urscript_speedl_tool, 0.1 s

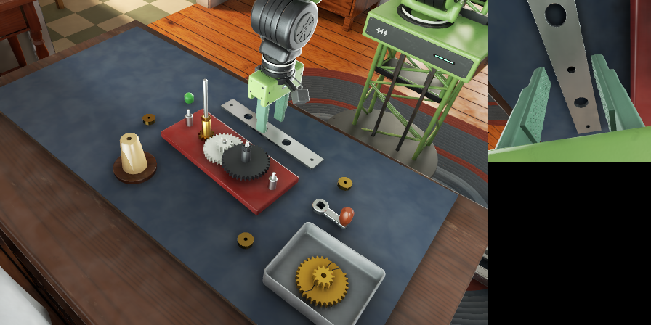R 86 568 654, 0 100 0, -71 0 -71, 46. Camera 606, 4 73 69, 100 -5 0

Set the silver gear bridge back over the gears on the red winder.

speedl(in_tool([0.001, 0.001, 0.069, 0.00, 0.00, 0.00]), a=5)
rq_move(142)
